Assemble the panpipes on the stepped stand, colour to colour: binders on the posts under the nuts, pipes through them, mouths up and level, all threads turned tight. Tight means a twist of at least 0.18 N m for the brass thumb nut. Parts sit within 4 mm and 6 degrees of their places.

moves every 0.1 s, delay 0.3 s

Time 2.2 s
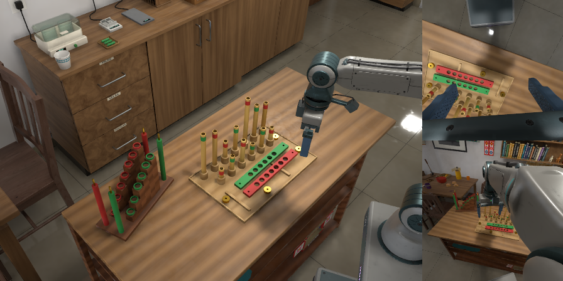C543 R568694456499600500466499406110e649634422

hold
R500498500
R500492500e500492500
R500484500e500483500
R500477500e500478500
R500473500e500478500
R500474500e500478500
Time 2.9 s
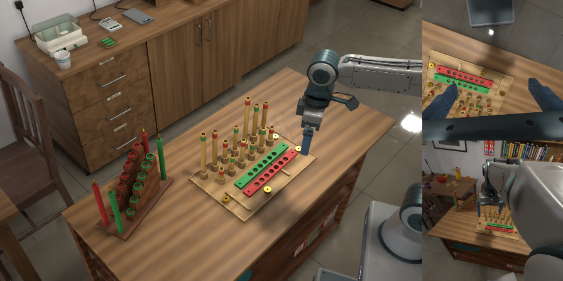C543 R568690456499600500466499406110e649630422

R500478500e500478500
R500479500e500478500
R500479500e500478500
R500478500e500478500
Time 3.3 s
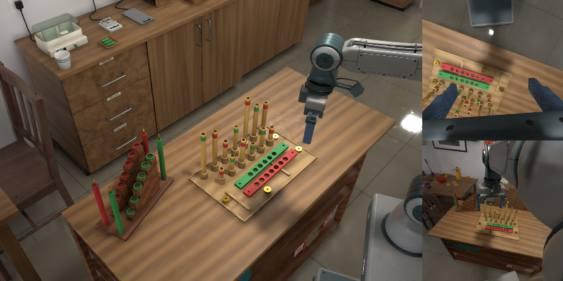C543 R568679456499600500466499406110e649621422

R500479501e500478500
R500481501e500478500
R500487500e500480500
R500494500
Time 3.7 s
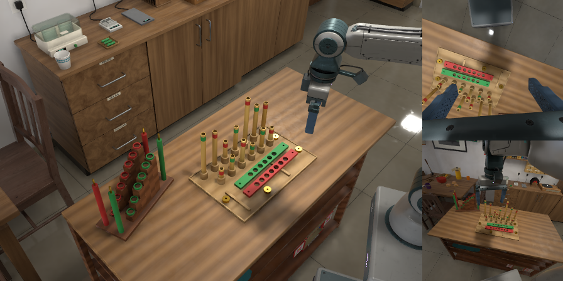C543 R568670456499600500466499406110e649612422

hold
hold
hold
hold
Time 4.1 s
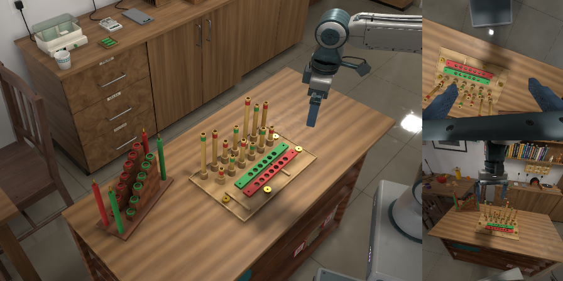C543 R568667456499600500466499406110e649606422

hold
B500500504
B500500510
B500500519
B500500527
R500499499 B500500534
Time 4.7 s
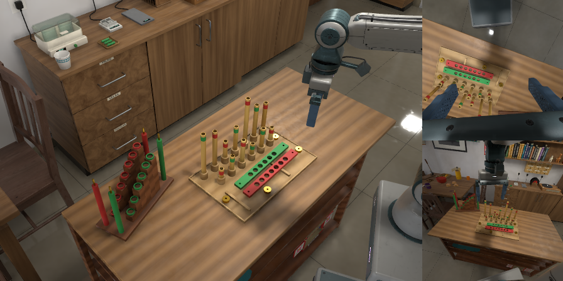C543 R568667456499600500466499406110e649607421

B500500541
B500500547
B500500553
B500500559
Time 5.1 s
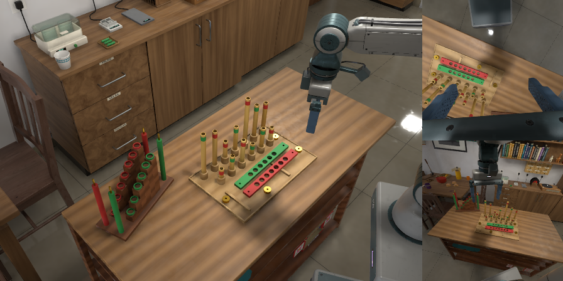C543 R564667446499600500476499403110e649607420

R500500499 B500500565
B500500570
B500500574
B500500577
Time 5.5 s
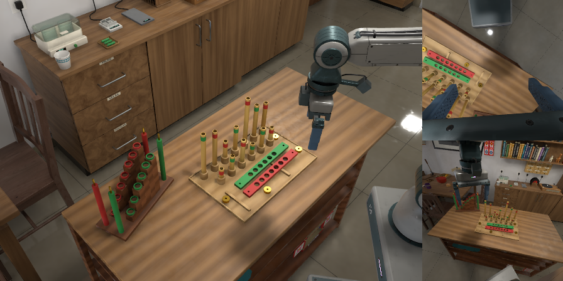C543 R561667429499600500492499400110e649607417

B500500581
B500500584
B500500586
R500500500 B500500587
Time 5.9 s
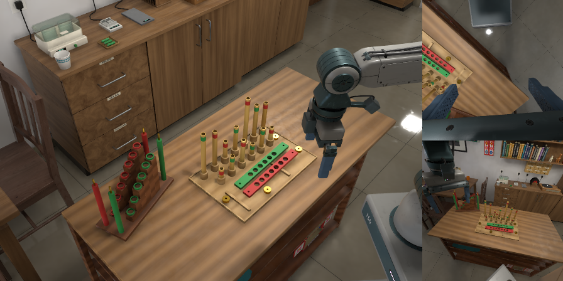C543 R561667406499600499515499401110e649607414

B500500588
B500500588
B500500587
B500500585
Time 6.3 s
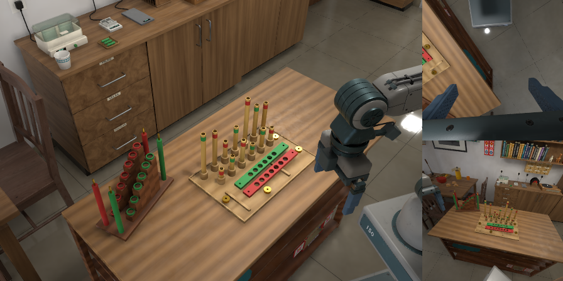C543 R566667383499600499536499407110e651607411

B500500583
B500500580
B500500577
B500500573
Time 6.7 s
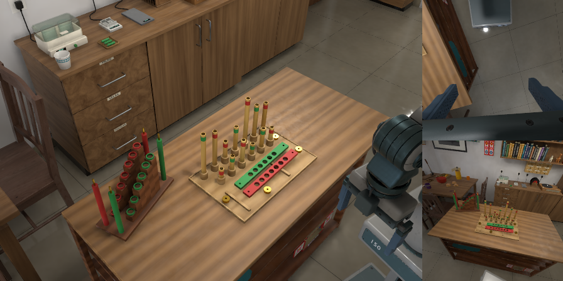C543 R578667360500600499558499419110e653607407

B500500568
B500500563
B500500557
B500500551
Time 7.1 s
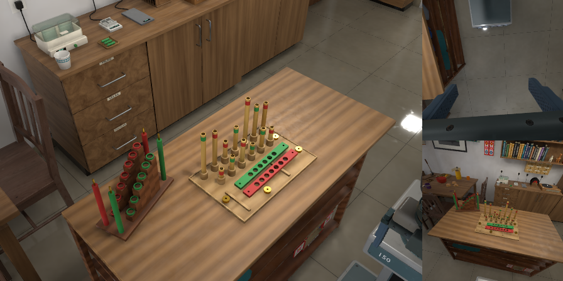C543 R593667343500600499575500433110e655607405

R499500501 B500500544
B500500537
B500500530
B500500523
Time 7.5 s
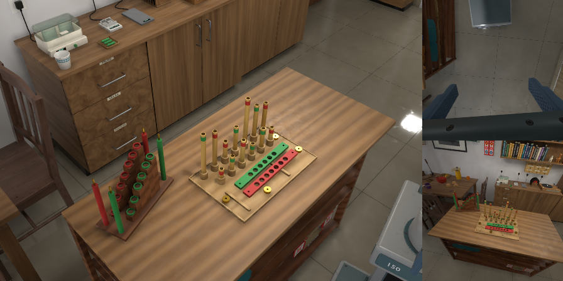C543 R607667331500600499585500448110e657607404

B500500515
R499500500 B500500507
B504500502
B515500500
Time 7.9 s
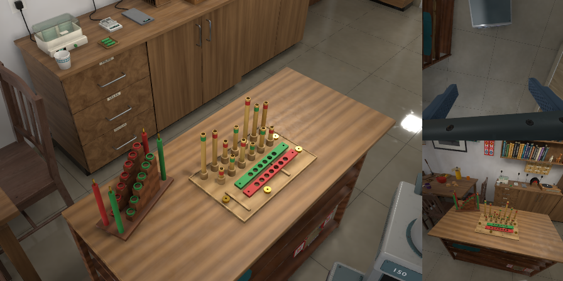C543 R614667327500600499589500454110e658607404

B530500499
B544500499
B554500499
B560500499
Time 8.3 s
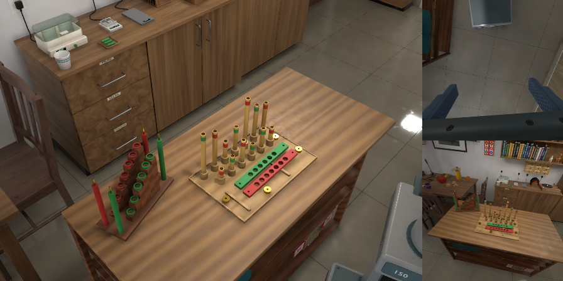C543 R611667323500600499589499454110e656607398

B561500499
R500500500 B557500499
B549500499
B538500500
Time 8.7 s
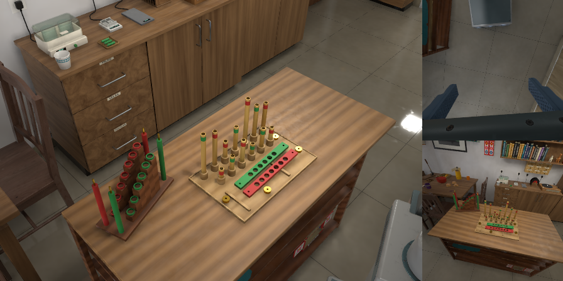C543 R600667301500600499589499454110e644607377

B524500500
B510500500
B502500497
B501500491
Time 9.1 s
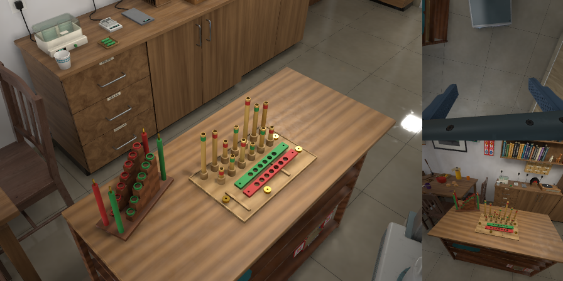C543 R592667286500600499589499454110e637607362

B504500484
B507500477
B509500471
B511500465
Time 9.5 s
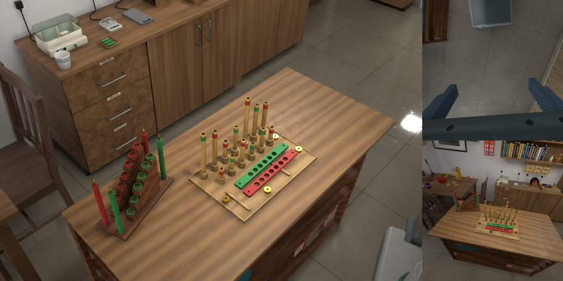C543 R591667286500600499588500453110e636607361

R499500500 B513499460
B515499455
B516499450
B518499446
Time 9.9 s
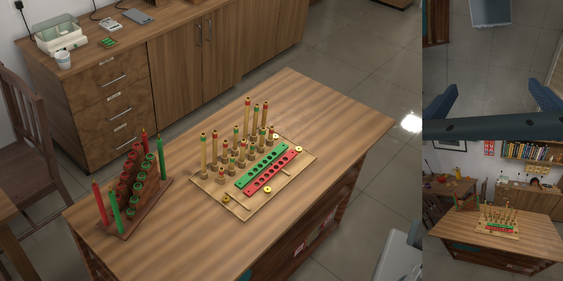C543 R581667287500600499584500445110e632607358

B519499441
B520499436
R499500501 B522498431
B523498427
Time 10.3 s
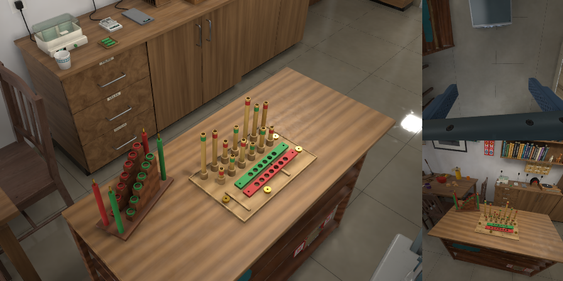C543 R562667292500600499573499432110e626607353

B524498425
B525498423
B526498420
B527498417
